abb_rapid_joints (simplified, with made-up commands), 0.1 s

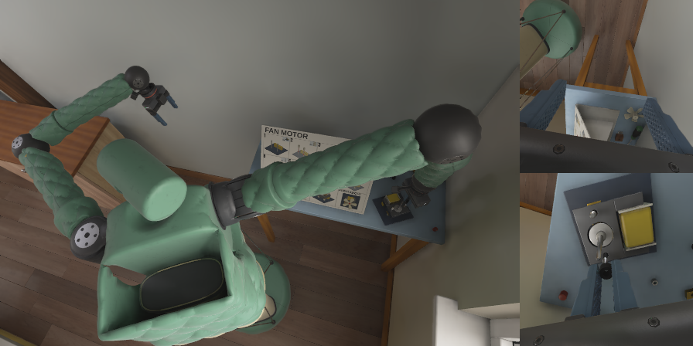R joints 23 131 -103 113 138 -20 32, 24 -857 116, 0 0 -100, 100 -1 0, 14. L joints 92 36 -80 117 104 -90 -43, 622 9 383, -12 -17 -98, 82 -58 0, 90. Torso joints 903. Base. Camera -312 -313 1296, 49 1 -87, -24 -96 -15
T_ROB_R: MoveAbsJ [23.1,131.1,-102.7,113.4,138.1,-19.7,32.0], v10, fine, tool0;
T_ROB_R: g_MoveTo 13.8;
T_ROB_L: MoveAbsJ [91.7,35.9,-80.1,116.8,104.0,-90.1,-43.1], v10, fine, tool0;
T_ROB_L: g_MoveTo 89.7;
Set_torso [903.2];
Set_base [0.0,0.0,0.0];

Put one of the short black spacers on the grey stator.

T_ROB_R: MoveAbsJ [23.2,130.8,-102.8,113.3,138.1,-19.6,32.0], v20, fine, tool0;
T_ROB_R: g_MoveTo 11.3;
T_ROB_L: MoveAbsJ [91.7,35.9,-80.2,116.7,104.0,-90.1,-43.1], v10, fine, tool0;
